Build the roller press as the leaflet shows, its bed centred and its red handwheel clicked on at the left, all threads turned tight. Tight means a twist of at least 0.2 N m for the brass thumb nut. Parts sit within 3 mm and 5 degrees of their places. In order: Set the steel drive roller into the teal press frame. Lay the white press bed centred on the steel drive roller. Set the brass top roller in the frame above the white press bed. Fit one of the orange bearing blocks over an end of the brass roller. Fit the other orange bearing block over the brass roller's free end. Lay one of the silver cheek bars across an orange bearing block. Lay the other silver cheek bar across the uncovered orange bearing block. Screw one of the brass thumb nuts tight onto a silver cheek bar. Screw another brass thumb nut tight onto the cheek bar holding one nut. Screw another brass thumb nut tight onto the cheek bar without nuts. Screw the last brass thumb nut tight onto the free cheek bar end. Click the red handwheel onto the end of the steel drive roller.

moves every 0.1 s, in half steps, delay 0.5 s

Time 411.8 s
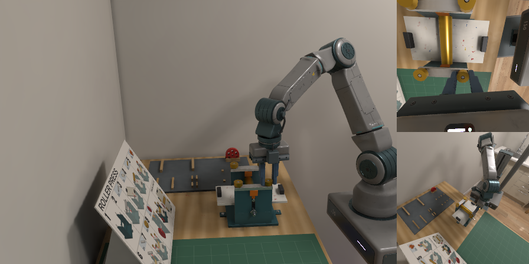C521 R545650531499600500599501516026e607564588

hold
R500500500500500500511
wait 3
R500498500
R501490498e496504507
R501482498500502500500e493508517
R502476501e494510519
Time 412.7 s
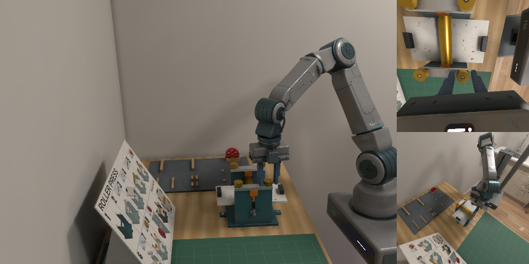C521 R545650531499600500599501515037e607564588

R501476503
R500484500
hold
R500500500
hold
R496498500
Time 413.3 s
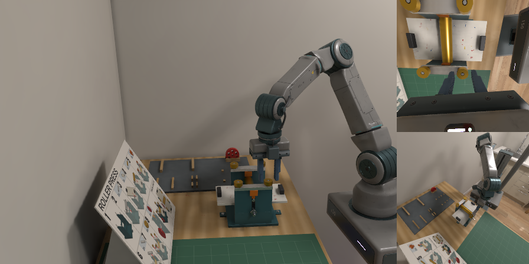C521 R545646531499600500599501515037e607565591

R485494499500496500500
R469490499500492500500
R443488500500484500500
R426490498498478499500
R420500497498478499500e424542502
R428508497500480500500e432542499
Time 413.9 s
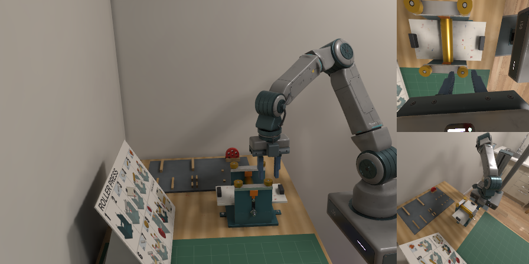C521 R544644531499600500599501515037e606565591

R448512499500486500500
R470512500500492500500
R488506500
hold
hold
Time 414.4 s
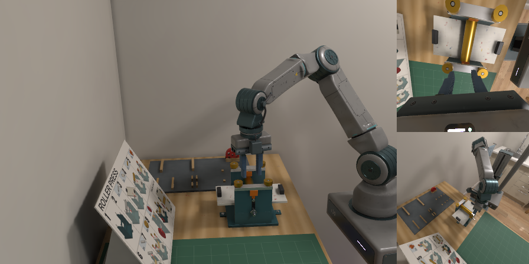C521 R529642531500600499596500529037e594572591

hold
R498510499501500503500
R498520499
R500524500
R500522500
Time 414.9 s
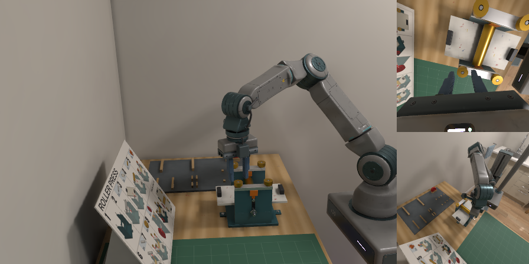C521 R522644530501600500593500536037e586576591

R500512500
R500504500
hold
R500500500500500500478
hold
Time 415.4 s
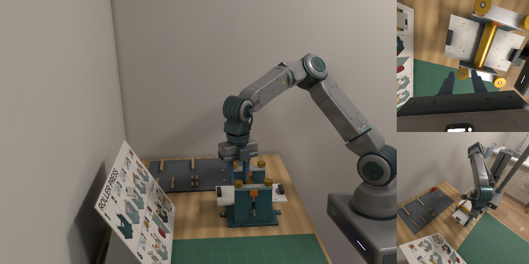C521 R522648530499600500593501536037e586577591

hold
hold
hold
hold
R500500500500508500500
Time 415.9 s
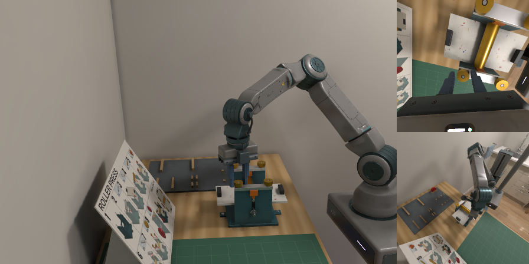C521 R522649530499600500593501536026e585577591

R500500500500516500500
R500500500502518501500
R500500500502518501500
R500500500500520500500
R500500500500520500500
R500500500500514500500
hold
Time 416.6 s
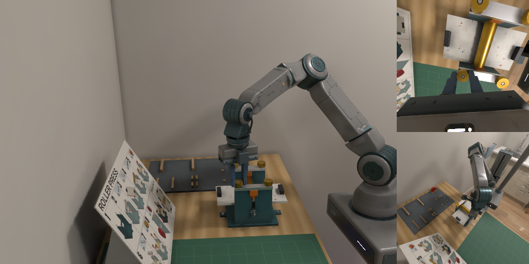C521 R522649530499600500596501528026e586576590

hold
R500500500499502502511
hold
hold
hold
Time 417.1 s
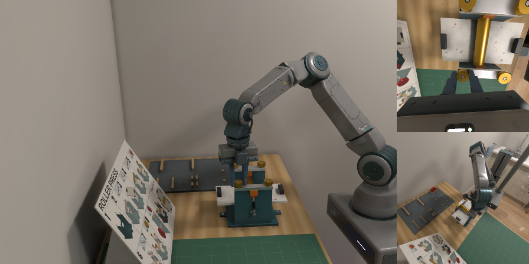C521 R522649530499600501599501517026e587575588

R500498500
R500492500
R500484500e499502502
R500476500
R500472500
R500480500
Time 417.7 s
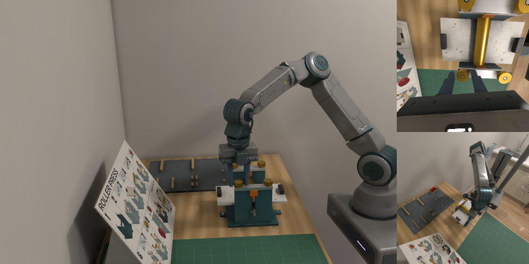C521 R522649530499600500599501516037e587574588

hold
hold
hold
R500496516503500499500
R500490537507500499500
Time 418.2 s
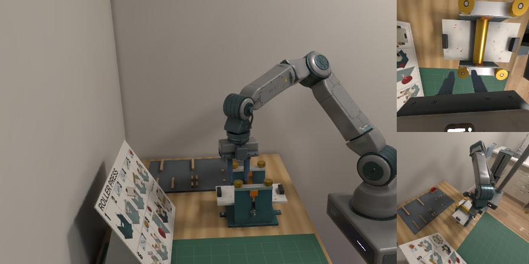C521 R522645530498600500599502516037e588574588

R502486567511502501500
R503486591514502503540
R504490609519502503540e540484522
R504496617521504503538e538488523
R503504620526504503500e535488515
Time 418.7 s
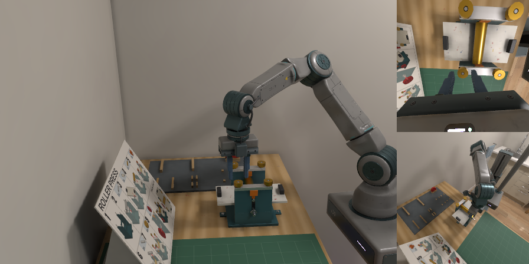C521 R522643534499600503599501516037e590573589

R503510620529504502500e530490507
R502516617530504503500e525490505
R504520618530504503500e520492504
R504522618532504504500e514496503
R502526617534504505500e507500504
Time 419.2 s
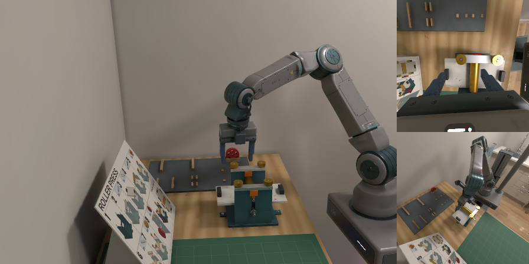C521 R522641562496598520599501513080e600569594

R501528615535504503500e501504507
R502530613533504502500e493508512
R505534612530504503500e490512518
R503536611528504504500e487516523
R504540609526504503500e485524528
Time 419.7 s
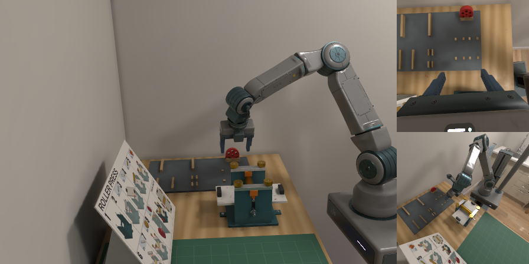C521 R523646591495590544599501510080e605568595

R503540607524504502500e483528532
R501540601522502501500
R501538594518502501500
R500530571513502501500
R501520544508502502500
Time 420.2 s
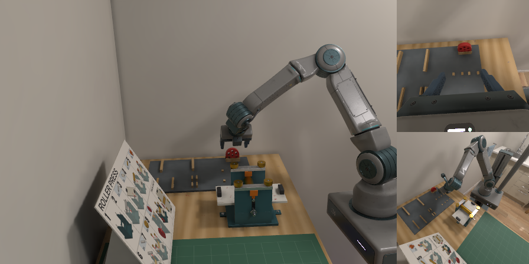C521 R524656624495573569600501506080e603572601

R501508519
R501502507502500501500
hold
hold
hold
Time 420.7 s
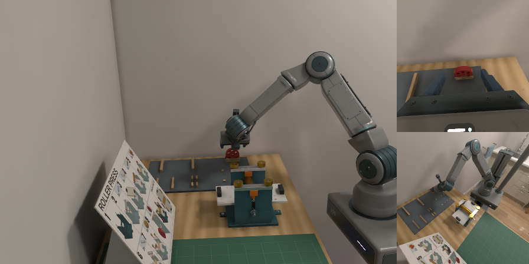C521 R524664645497562578600500504080e599577607

hold
R500510504
R500520509
R499534515499498497500e490524522
R498542520
R499544522
R498538520
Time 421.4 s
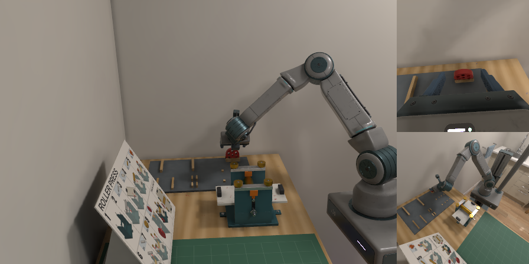C521 R524664646496561579600501504080e599578608

R499530513
R499522511
R500510504
hold
hold
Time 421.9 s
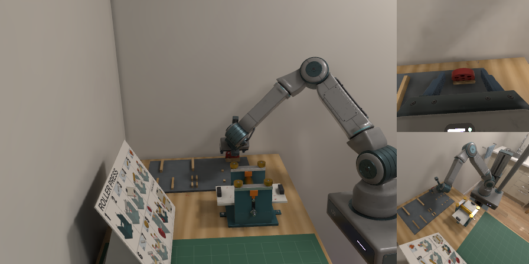C521 R524673650497562579600500505080e596584613

R500500500500500500465
hold
hold
hold
hold
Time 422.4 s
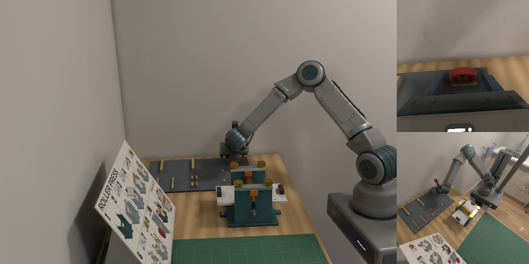C521 R524678653496562579600500505080e595587615

hold
R500484500
R500466500
R500448496
R500440488e521470482
R502436462e520466472
R505436437e517460461
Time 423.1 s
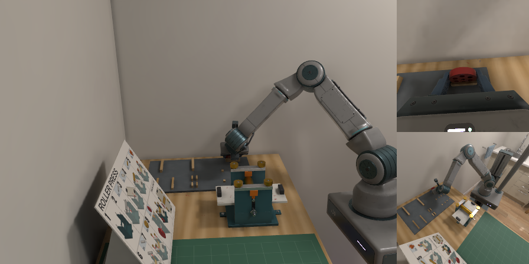C521 R524678653496562579600500505057e595586614

R507438417e513460452
R507444408e509462450
R506450405e507468449
R506452401e505470450
R506454401e504474452
